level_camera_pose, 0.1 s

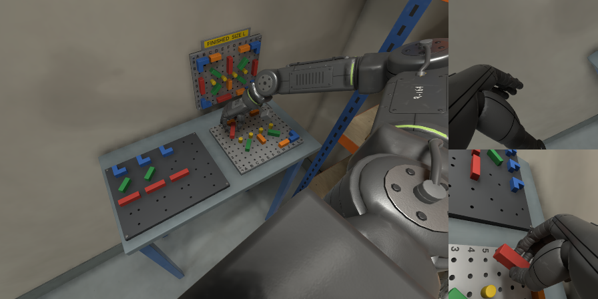R 29 521 477, 1 100 0, -99 1 10, 10, tips 12 28 104, 20 51 105, 5 51 105, -8 35 47, -18 35 43. L -426 271 107, 0 100 0, 62 0 -78, 81, tips 13 10 103, 18 -89 104, 3 -90 105, -11 -90 102, -24 -88 86. Base. Head -38 53. Camera 1480, 0 80 60, 100 0 0
R507630369501600500401501510010t500500500i500500500m500500500r500500500l500500500 L394568277500600500562500422081t500500500i500500500m500500500r500500500l500500500 B500500500 E500500

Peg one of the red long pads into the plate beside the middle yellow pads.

R513630375500600500401500487000t502516494i499491497m500492497r499501500
